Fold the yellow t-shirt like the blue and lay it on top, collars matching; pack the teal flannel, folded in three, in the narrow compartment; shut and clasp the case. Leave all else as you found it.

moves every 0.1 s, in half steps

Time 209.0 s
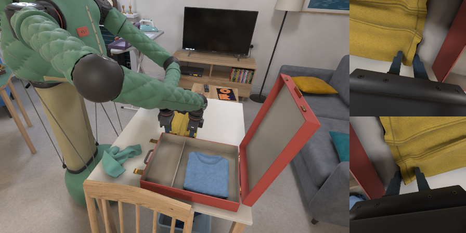C535 R526670441495600508525493597035e453552358 L497670447508600505477507403026e494619570

R498502512 L501502513496500501493
R499502507498500501500
R498502505 L500504504499500498493
R497502503498500501493
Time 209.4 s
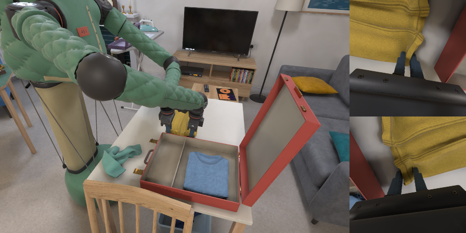C535 R527670443495600507525494597027e454552359 L497670448508600504477505403012e494619572

L497504503500500500496
R496504501498500501493
L499504503498500501497
R496504501500500500495
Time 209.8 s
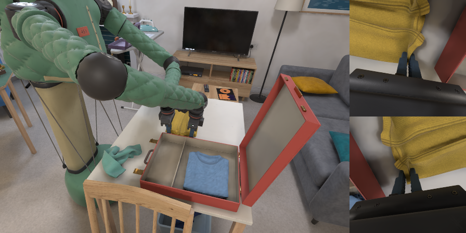C535 R527670443495600507525495597013e454552359 L497670449508600504477505403006e494619572

hold
R497504499498500501497
L497502503500500500497
R498492505496500501500 L499492507497500499504
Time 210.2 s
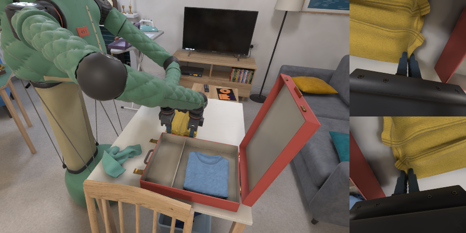C535 R527670443495600507524495597006e454552359 L497670449508600503477505403005e494619573

R499476513494500502500 L499476513496500500500
R502460521493500503497e522478521 L502460521494500500500
R501452523493500503504 L502452525492500501500
R502448525492500501500 L502450525490500502500
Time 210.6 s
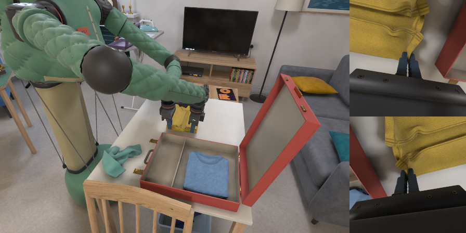C535 R527663446493600503524499597006e457547362 L498663452508600499478501403006e495618578

R502448527491500504500 L502450527490500502500e508482536
R504448531491500504500 L504448531492500501500
R505448535491500504500 L505448535492500501500
R507448538490500502500e535474544 L504448537490500502500e498496522
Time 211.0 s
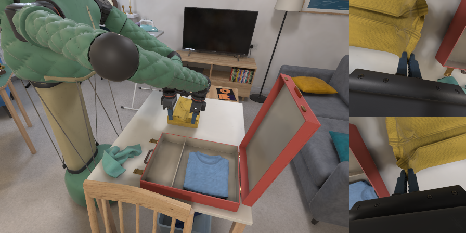C535 R528653452491600496524506597006e461541367 L499653458507599492478494403006e496614587

R506444543488500503500 L506446543490500502500e499486552
R506446547489500504500 L506448547488500503500e499480561
R508446551489500504500 L509448550487500501500
R508454551489500504500 L508456551488500503500
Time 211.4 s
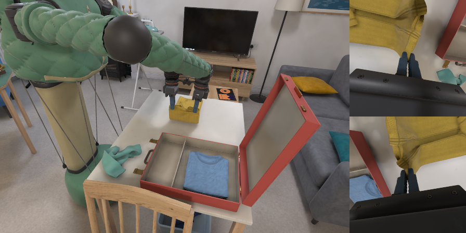C535 R530642462488599489524514596006e468533376 L501642467505599484478486404006e496611599

R509454555486500503500 L510454556488500503500
R508460557486500503500 L508460557487500501500
R509464559488500503500 L509466559487500501500
R510468563489502504500e541496581 L510470563488500503500
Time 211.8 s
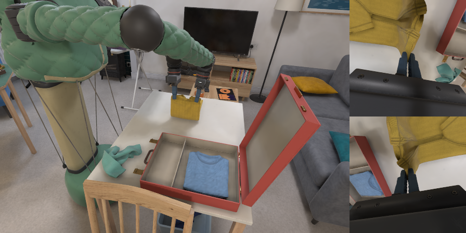C535 R533634474486597480524523594006e476529389 L503634480504597475478477405005e492608615

R510474563487502505500e538494584 L511474565488500503500
R510484563486500503500e537502586 L510484563486500502500e467488580
R511490565486500503500e536512589 L511490565486500502500e460486583
R510494563488500503500e534514590 L510494563487500501500e458484577
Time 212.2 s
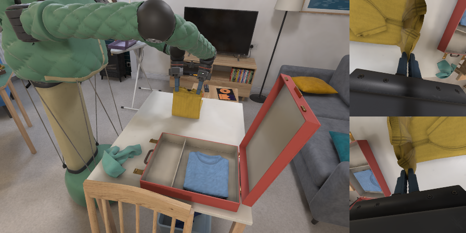C535 R536630488482594471523533591006e483527406 L507630494503594466478467408005e485605634

R509504561488500503500e530520589 L508504562488500503500
R509510559488500503500e529530594 L509510561488500503500
R509514559488500503500e525532594 L511516558487500501500
R509522559488500503500e521536595 L511522558487498501500
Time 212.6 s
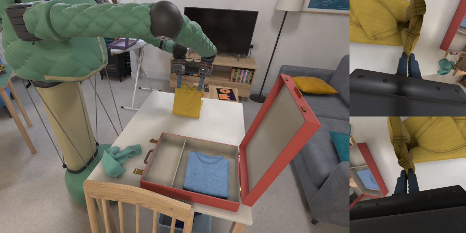C535 R538632501480590462523542588006e489529423 L509632507502590457479459411005e475602650

R510526556488500503500e519546596 L507528555488498503500
R509528550488500503500e514548589 L508528551488500503500
R506536547488500503500e511550591 L507534549487500501500
R506538543490500502500e509550591 L507538545487500501500
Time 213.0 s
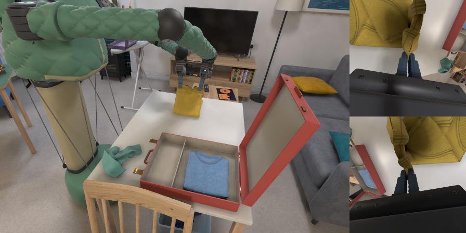C535 R541639513477586455522550584006e492536440 L511639519501586449480451415005e464599663

R506540543490500502500 L506540543487500501500
R507538538490500502500 L507540538490498502500
R503540535490500502500 L503540535490498502500
R503540529490500502500 L504540531492500501500
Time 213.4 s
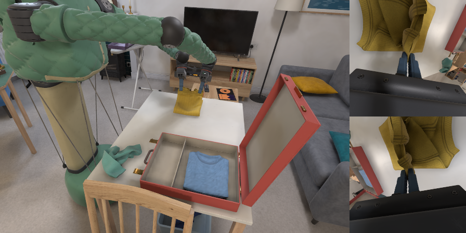C535 R543649521475582449521556580006e492545455 L513648528500582443482444420005e455598671

R502540527490500502500e490554582 L503540529492500501500
R503536523492500501500 L503538525492500501500
R500536522492500501500 L502536521491500499500
R501534519494500500500 L500536517492498501500
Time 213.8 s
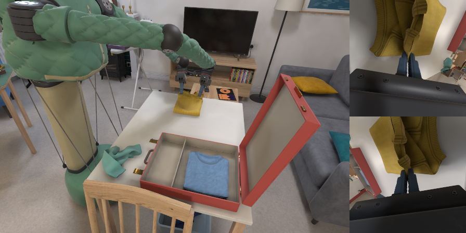C535 R544657527473578443520562576006e491554468 L514658534499578437482438423005e450597674

R502530514494500502500 L500530515494498500500
R501520508496500501500e486554545 L500520511496500500500
hold
R497498499
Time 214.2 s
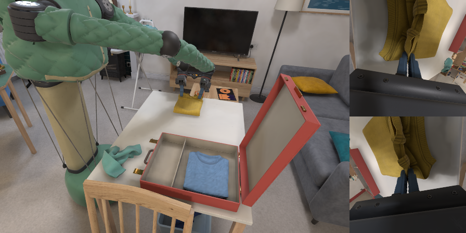C535 R544663530472576441519564574006e489561473 L515663536499576435482435426005e447598676

L497496497
hold
hold
hold
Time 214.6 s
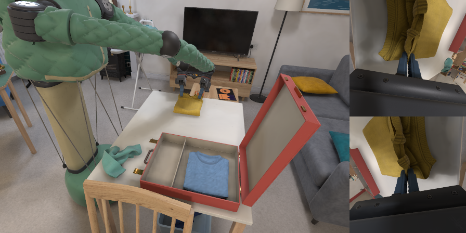C535 R544662530472576441519564574006e489561473 L515663536499576435482436426005e447598676

R497498497 L496496495
hold
hold
R497496497
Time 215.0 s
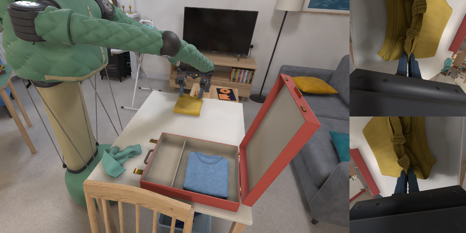C535 R544663530472576441519564574006e489561473 L515662536499576435482436426005e447599676

hold
R497498499498500501500 L497498499498500501500
R499502503488500503500 L499502503488500503500
R500506504480500504500e473556578 L499506507481500506500
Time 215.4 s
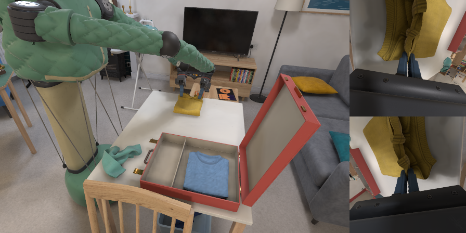C535 R544663530471574439519567572006e489562476 L515663536498574432483433428005e446599676

R498502505484500502500 L499504507484500504500
L498500501
hold
hold
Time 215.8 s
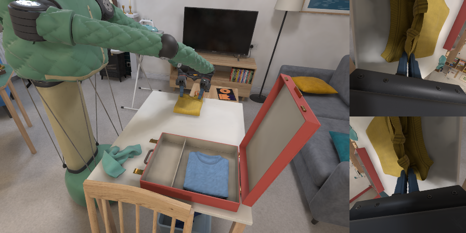C535 R545664530470569434518572567006e487566481 L515664537497569427484428433005e445599677

hold
hold
R497492503500500500515 L499492503500500500515
R500486504 L499484507
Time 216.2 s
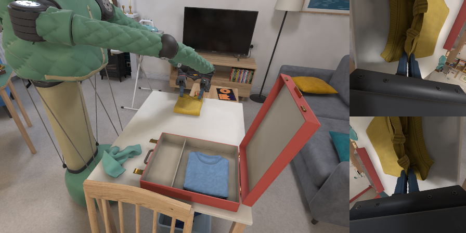C535 R545663531470569434518572567006e487566481 L515663537497569428484428432008e444599677

R503474512 L497474514
R505466517e489522537 L497466520
R506454521e488520535 L498456522
R504454516e490514530 L499454518
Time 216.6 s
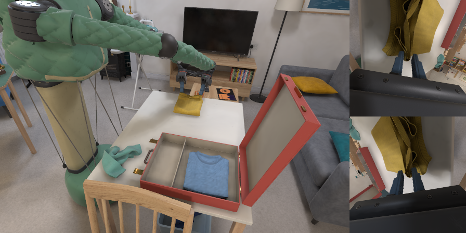C535 R546657535470569434518572567021e487565483 L515657541497569427484428432020e443594680

R500468506 L497468508
R497488499
L499496498
hold
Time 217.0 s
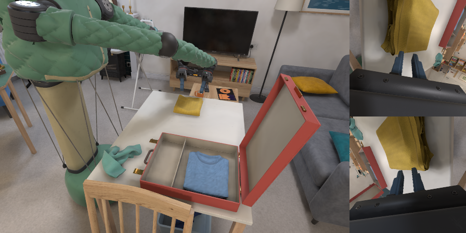C535 R547653536470569434518572567021e487564483 L515653542497569427484428432020e443591682

hold
hold
R494496491501504497530 L497496499501504497530
R493494483504508494500 L500494500504506494500
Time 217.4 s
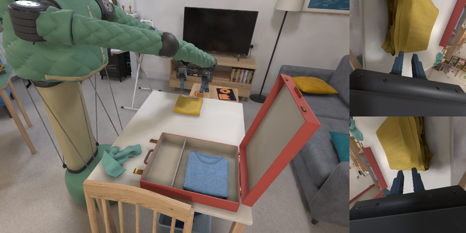C535 R547653535470570435520571567031e487564482 L515653543496569428482429432020e443591682

R493492477507512491500 L504492499506510493500
R492492475507514491500 L504492499508512493500
R492492475507516491500 L504492500508512493500
R493492477508516488500 L504492500508512493500
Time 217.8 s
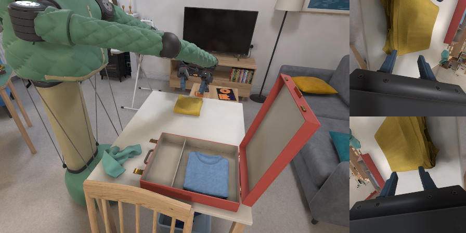C535 R546652530469575442532566568051e489562471 L517652543494573432473433431050e445591680

R493492473508518488500 L504492500509514490500
R493492473508518488500 L506492500511514489500
R493492471509520485500 L508492499511516489500
R493492471511520485500e502494452 L507494497511516489500
